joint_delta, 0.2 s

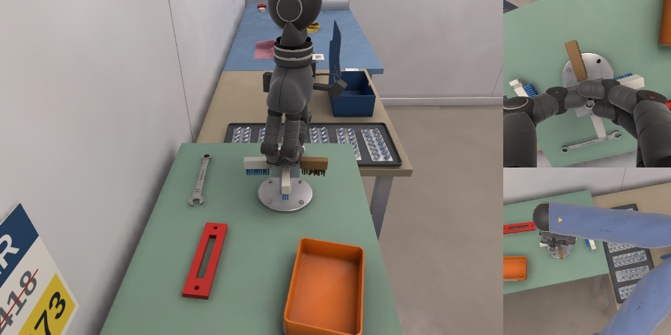R joints -17 127 20 128 -65 26 98, 556 -442 977, 1 1 -100, 66 75 1, 0, tips 0 -11 159, 15 -1 156, -15 17 161. Torso joints 540. Base. Camera 767 70 1360, -20 -78 -59, -96 29 -5

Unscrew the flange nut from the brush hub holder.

R506510485499510505253500t500524481i500490492m500473485
